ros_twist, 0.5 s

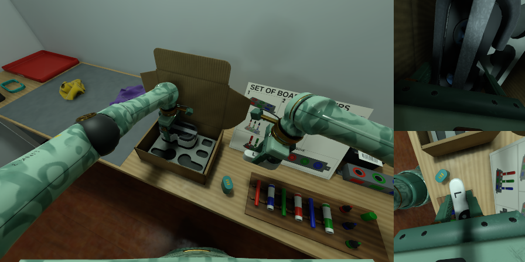R 393 -193 190, 9 22 -97, 92 -39 -1, 30. L 602 111 66, 0 0 -100, -92 38 0, 88. Base. Head 0 50. Camera 131 0 625, 64 0 -77, 0 -100 0

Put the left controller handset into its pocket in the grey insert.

right_twist: {linear: {x: 0.000, y: 0.000, z: 0.000}, angular: {x: 0.00, y: 0.00, z: 0.00}}
right_gripper: {position: 0.020}
left_twist: {linear: {x: -0.002, y: 0.001, z: -0.016}, angular: {x: -0.01, y: 0.00, z: 0.00}}
left_gripper: {position: 0.078}
cmd_vel: {linear: {x: 0.000, y: 0.000}, angular: {z: 0.000}}
head: {pan: 0.00, tilt: 0.00}
